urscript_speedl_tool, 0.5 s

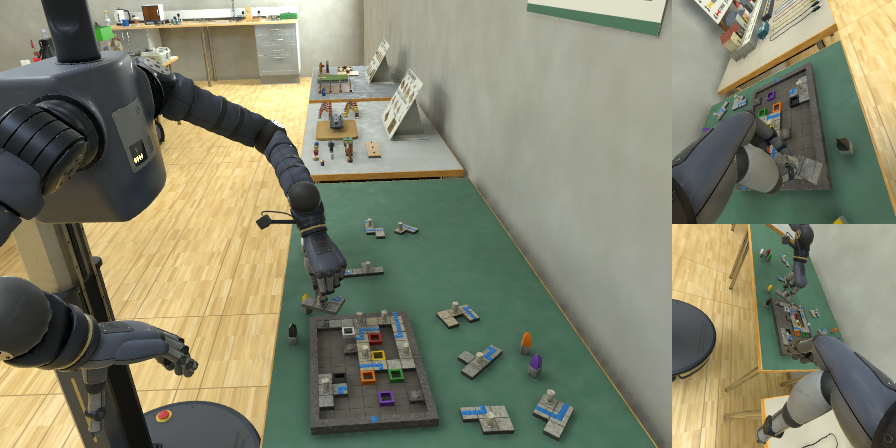R -265 461 449, 1 100 0, 52 0 86, 96, tips 15 -12 123, 21 106 124, 4 106 125, -13 107 122, -28 104 102. L -53 632 883, 1 100 0, -42 0 91, 2, tips 15 -34 124, 17 -58 126, 7 -45 63, -10 -42 56, -22 -42 51. Base. Camera 732, -2 46 89, 100 3 0

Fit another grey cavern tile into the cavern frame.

speedl(in_tool([0.000, 0.000, 0.000, 0.00, 0.00, 0.00]), a=5) # right
rq_move(0) # right
set_thumb([0.000, 0.000, 0.000]) # right
set_index([0.000, 0.000, 0.000]) # right
set_middle([0.000, 0.000, 0.000]) # right
set_ring([0.000, 0.000, 0.000]) # right
set_little([0.000, 0.000, 0.000]) # right
speedl(in_tool([0.043, -0.123, 0.001, 0.02, 0.00, 1.36]), a=5) # left
rq_move(255) # left
set_thumb([0.000, 0.000, 0.000]) # left
set_index([0.000, 0.000, 0.000]) # left
set_middle([0.000, 0.000, 0.000]) # left
set_ring([0.000, 0.000, 0.000]) # left
set_little([0.000, 0.000, 0.000]) # left
set_base([0.000, 0.000, 0.000])
